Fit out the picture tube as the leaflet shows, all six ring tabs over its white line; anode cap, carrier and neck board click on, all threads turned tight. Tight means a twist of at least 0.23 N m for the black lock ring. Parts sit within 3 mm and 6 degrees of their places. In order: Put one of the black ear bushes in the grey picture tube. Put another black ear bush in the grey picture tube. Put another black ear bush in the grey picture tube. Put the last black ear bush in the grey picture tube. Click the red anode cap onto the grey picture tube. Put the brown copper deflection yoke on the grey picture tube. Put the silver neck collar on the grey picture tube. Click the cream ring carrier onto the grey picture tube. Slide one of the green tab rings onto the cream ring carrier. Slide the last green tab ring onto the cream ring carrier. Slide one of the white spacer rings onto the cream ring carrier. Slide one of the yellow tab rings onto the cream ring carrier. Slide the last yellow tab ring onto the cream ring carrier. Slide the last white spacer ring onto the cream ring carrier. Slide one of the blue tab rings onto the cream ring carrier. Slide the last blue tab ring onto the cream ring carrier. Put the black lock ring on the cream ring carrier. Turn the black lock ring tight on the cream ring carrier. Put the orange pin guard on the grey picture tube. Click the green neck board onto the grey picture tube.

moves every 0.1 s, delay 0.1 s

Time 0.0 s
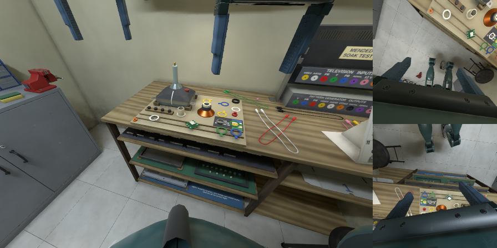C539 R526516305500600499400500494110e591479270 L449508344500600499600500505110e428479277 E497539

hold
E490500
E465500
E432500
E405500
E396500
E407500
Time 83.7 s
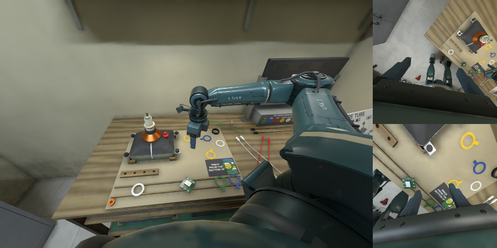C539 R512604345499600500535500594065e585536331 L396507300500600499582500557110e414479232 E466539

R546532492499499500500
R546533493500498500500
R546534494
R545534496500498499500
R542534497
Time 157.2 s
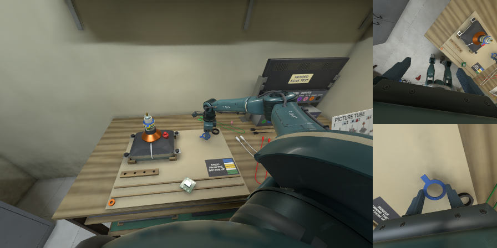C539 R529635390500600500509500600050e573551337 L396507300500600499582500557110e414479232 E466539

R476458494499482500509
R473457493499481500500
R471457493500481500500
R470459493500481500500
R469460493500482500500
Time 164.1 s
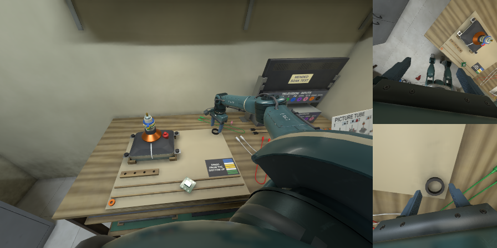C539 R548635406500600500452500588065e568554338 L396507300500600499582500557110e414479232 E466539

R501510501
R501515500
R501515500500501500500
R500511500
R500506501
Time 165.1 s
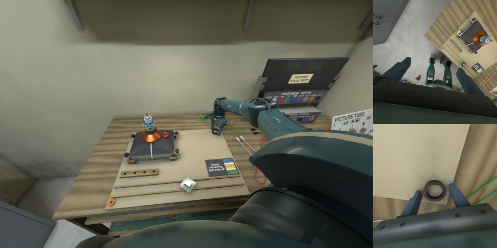C539 R548642406500600500453500588065e564558338 L396507300500600499582500557110e414479232 E466539

R500500500500500500460
R500500500500500500460
R500500500500500500490
R500500500500500500490
R499500500500500500490
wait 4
R500500500500500500510
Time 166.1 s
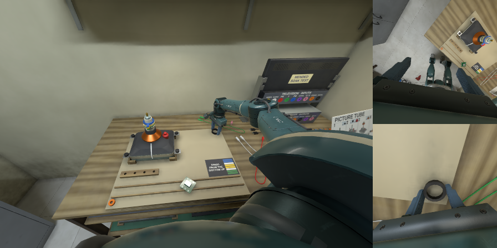C539 R548642406500600500453500588051e564558338 L396507300500600499582500557110e414479232 E466539

hold
hold
hold
R500500500500488500500
R500500500500467499500
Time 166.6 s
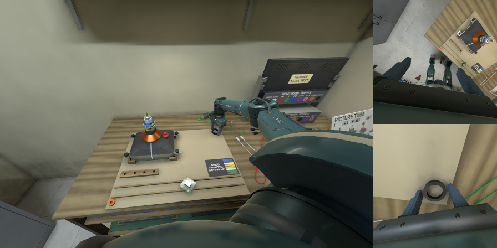C539 R548642406500600500452500588061e564558338 L396507300500600499582500557110e414479232 E466539

R501500500500463499500
R500500500500479500500
R500500500500494500500
hold
hold
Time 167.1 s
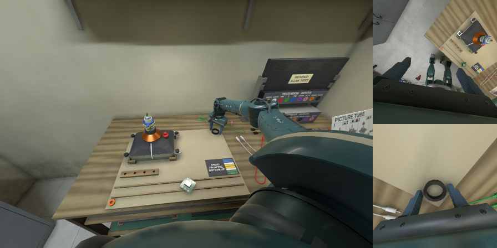C539 R548642406500600500423500563061e564559338 L396507300500600499582500557110e414479232 E466539

R500500500500500500460
R500500500500500500460
R500500500500500500460
R500500500500500500460
R500500500500500500490
R500500500500500500490
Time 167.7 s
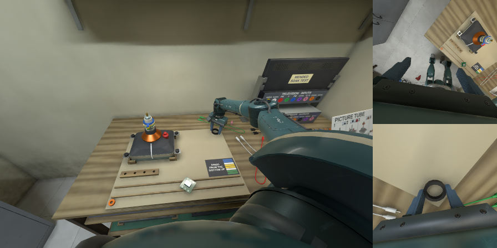C539 R548642406501600500423500563048e564559338 L396507300500600499582500557110e414479232 E466539

R500500500500500500490
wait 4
R498490499500499500500
R494480497500497500500
R484470494500494500500
R473465490500491500500
R465462488500489500500
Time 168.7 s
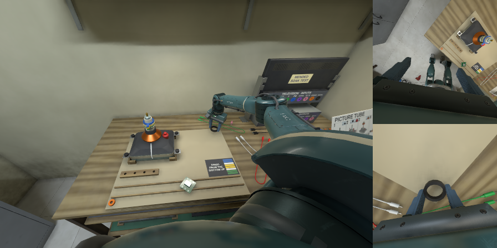C539 R543633404500600501419500558048e568554338 L396507300500600499582500557110e414479232 E466539

R461462486500488500500
R459464485499488500500
R458465485499488500500
R457466485499488500500e488485505
R456466484500488500500e487483505
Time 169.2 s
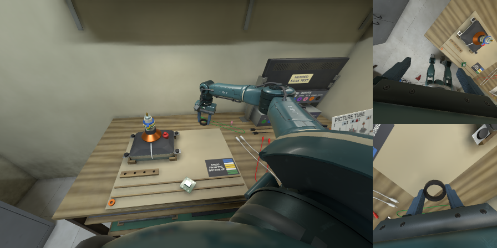C539 R525616398500600500409500542048e569546339 L396507300500600499582500557110e414479232 E466539

R456467484500488500500e483486505
R456468484500488500500
R455469484499489500500
R455470483499489500500
R454470483500488500500
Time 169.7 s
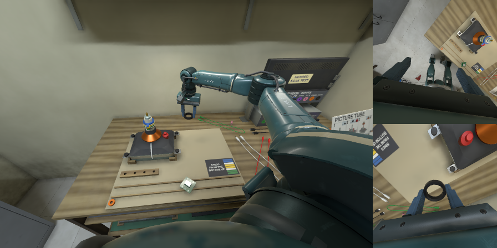C539 R500597388501600500402501520048e560539342 L396507300500600499582500557110e414479232 E466539

R454471483500488501500
R453472483500488500500
R452473483500488500500
R451475483500488500500
R452478483500488500500
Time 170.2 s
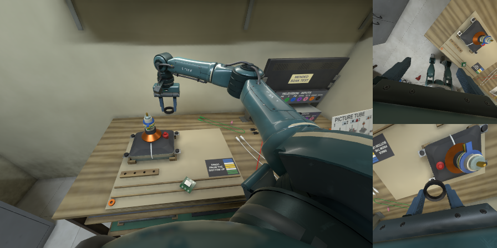C539 R478583380501600500400501500048e543533343 L396507300500600499582500557110e414479232 E466539

R453484483500489500500
R456491484500490501500
R466501488500492501500
R478511492500494500500
R490518497500496500500
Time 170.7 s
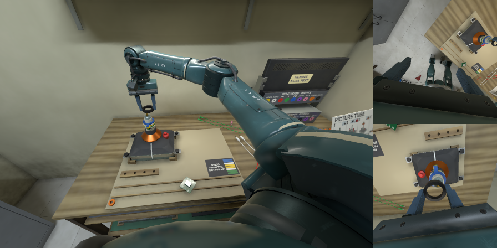C539 R454577372500600500402500480048e523530340 L396507300500600499582500557110e414479232 E466539

R496518499
R500512500
hold
hold
hold
R501503500
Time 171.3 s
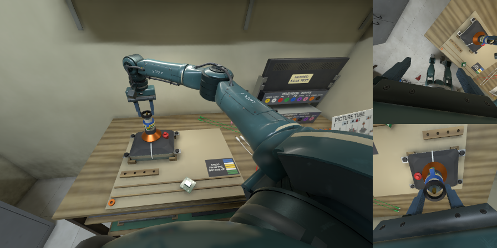C539 R452583371500600500403500478048e520533339 L396507300500600499582500557110e414479232 E466539

R501506500
R501509500
R501510500
R500511500
R500511501
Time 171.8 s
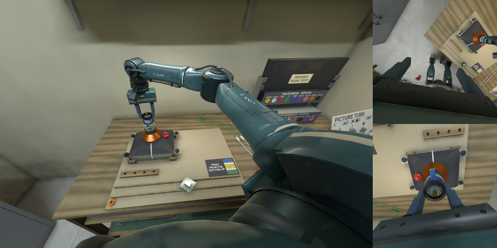C539 R453587371500600500403500478048e521535340 L396507300500600499582500557110e414479232 E466539

R500508500
R500505500
hold
R500501500
hold
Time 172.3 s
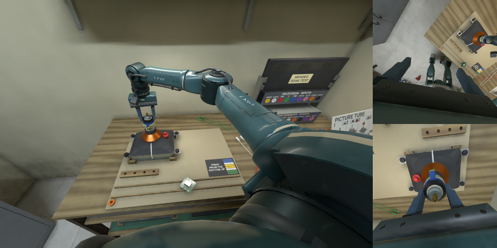C539 R453590371500600500403500478048e521536340 L396507300500600499582500557110e414479232 E466539

hold
R500500500500514500500
R500500500500530500500
R500500500500544500500
R500500500500552500500e501496499
R500500500500556500500
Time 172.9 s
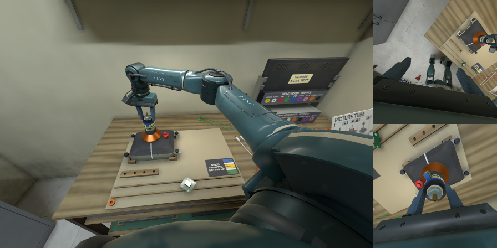C539 R453590371500600500403500524048e521536340 L396507300500600499582500557110e414479232 E466539

R500500500500554500500
R500500500500542501500
R500500500500528501500
R500500500500521500500
R500500500501519500500
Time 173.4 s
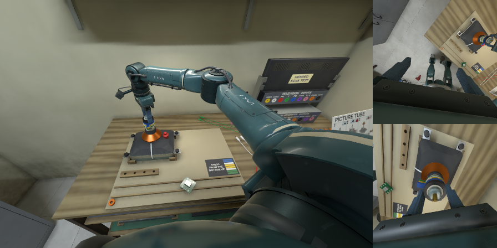C539 R453590371500600500445500583048e521535340 L396507300500600499582500557110e414479232 E466539

R500500500501519500500
R500500500500521501500
R500500500500534501500
R500500500500548501500
R500500500500555500500
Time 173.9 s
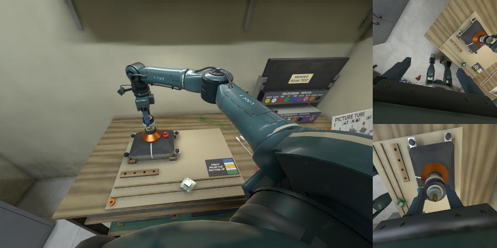C539 R453590371500600500490500599048e521535340 L396507300500600499582500557110e414479232 E466539

R500500500500557500500
R500500500501557501500
R500500500501555500500
R500500500500542500500
R500500500501528500500
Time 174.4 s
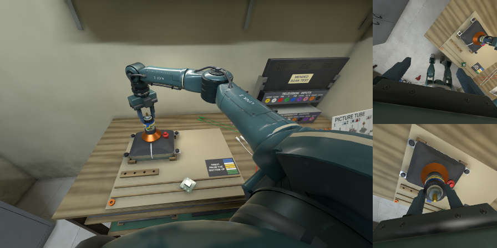C539 R453590371500600500577500564048e521535340 L396507300500600499582500557110e414479232 E466539

R500500500501520500500
R500500500500519500500
R500500500500519500500e501496499
R500500500501521500500
R500500500501534500500
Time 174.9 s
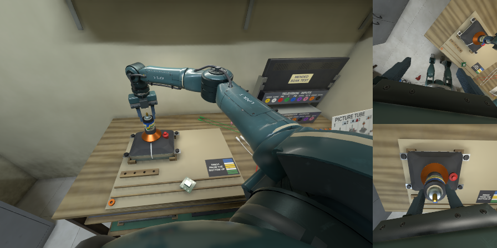C539 R453590371500600500595500531048e521534340 L396507300500600499582500557110e414479232 E466539

R500500500500548500500
R500500500500555501500
R500500500501557501500
R500500500500557500500
R500500500500555500500
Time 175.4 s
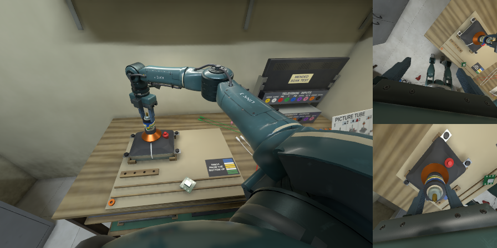C539 R453590371500600500584500446047e521533340 L396507300500600499582500557110e414479232 E466539

R500500500500542501500
R500500500500528500500
R500500500500521500500
R500500500500519500500
R500500500500519500500
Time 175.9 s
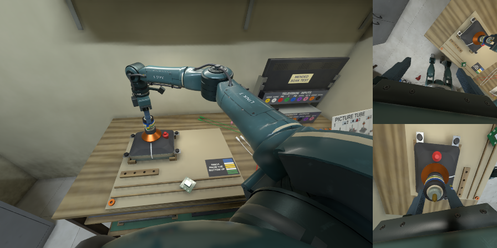C539 R453590371500600500538500407047e521533339 L396507300500600499582500557110e414479232 E466539

R500500500500520500500
R500500500500525500500
R500500500500529500500
R500500500500521500500
hold
